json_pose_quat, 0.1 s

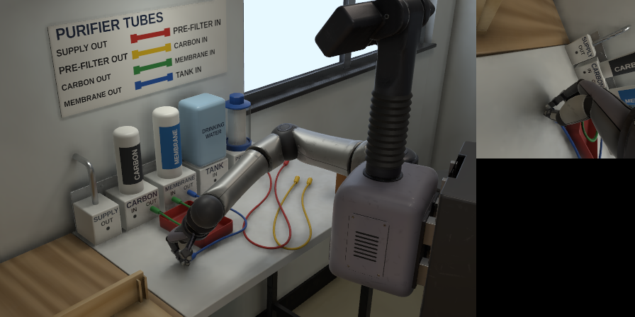R 488 15 13, -3 -18 -98, 99 -13 -1, 0, tips 13 30 104, 14 45 105, 6 38 53, -9 36 47. Base. Camera -151 869 767, 45 -79 -42, -87 -49 -1
{"arm": {"position": [0.488, 0.015, 0.013], "rotation": [0.056, 0.750, 0.656, -0.070], "gripper": 0.000, "thumb": [0.013, 0.030, 0.104], "index": [0.014, 0.045, 0.105], "middle": [0.006, 0.038, 0.053], "ring": [-0.009, 0.036, 0.047]}, "base": [0.000, 0.000, 0.000]}

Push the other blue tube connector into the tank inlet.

{"arm": {"position": [0.489, 0.012, 0.011], "rotation": [0.056, 0.751, 0.654, -0.070], "thumb": [0.015, 0.043, 0.100], "index": [0.017, 0.032, 0.100]}}
